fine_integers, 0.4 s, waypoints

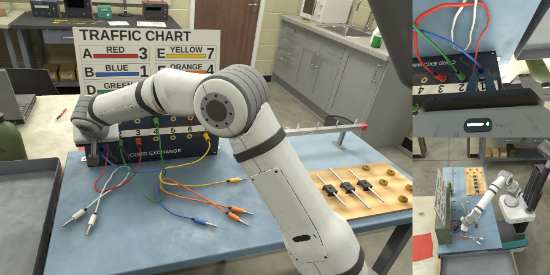R 678 373 963, 61 -5 -79, 8 100 -1, 14. Base. Camera -108 362 1464, 79 -33 -52, -34 -94 8
67814,37286,96320,911,24817,-388,1356,0,0,0

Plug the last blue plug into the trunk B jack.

57727,36277,100813,2865,24771,-1067,2787,5,0,0
